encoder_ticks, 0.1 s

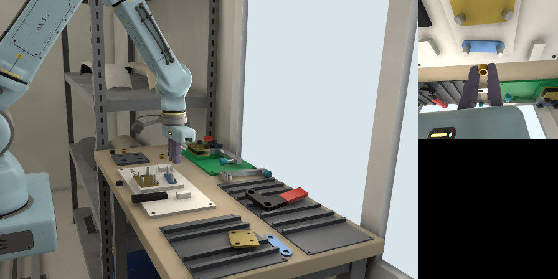R joints -3 27 -2 122 -8 36 -17, 481 9 68, 1 0 -100, -14 99 -1, 14. Torso joints 530. Base. Camera 160 -897 352, 41 88 -24, 91 -42 3
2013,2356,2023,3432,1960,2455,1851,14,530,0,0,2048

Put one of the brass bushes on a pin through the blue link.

2040,2356,2007,3456,1987,2434,1873,0,530,0,0,2048
